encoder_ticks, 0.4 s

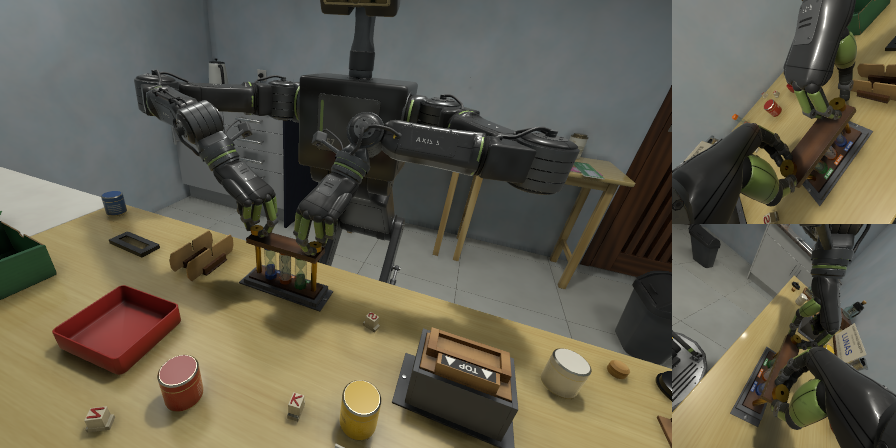R joints 94 43 -93 107 109 -55 -28, 423 -65 132, 0 -1 -100, 6 100 -1, 19, tips 15 29 124, 24 62 125, 6 63 125, -10 43 56, -22 42 51. L joints 89 41 -87 126 57 -77 68, 426 68 133, -1 -1 -100, -93 35 1, 18, tips 15 -30 124, 23 -64 125, 6 -63 124, -10 -43 56, -22 -42 51. Torso joints 364. Base. Camera 913 278 466, -83 -29 -48, -37 93 7
3114,2541,986,3270,3283,1421,1733,19,15,29,124,24,62,125,6,63,125,-10,43,56,-22,42,51,3060,2511,1057,3487,2700,1173,2827,18,15,-30,124,23,-64,125,6,-63,124,-10,-43,56,-22,-42,51,364,0,0,2048

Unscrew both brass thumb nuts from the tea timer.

3047,2391,1078,3026,3460,1078,1169,4,14,35,122,23,58,124,7,59,124,-10,43,56,-22,42,51,3122,2323,992,3417,2746,841,3383,4,16,-38,122,23,-59,124,6,-60,123,-10,-44,55,-21,-41,51,362,0,0,2048
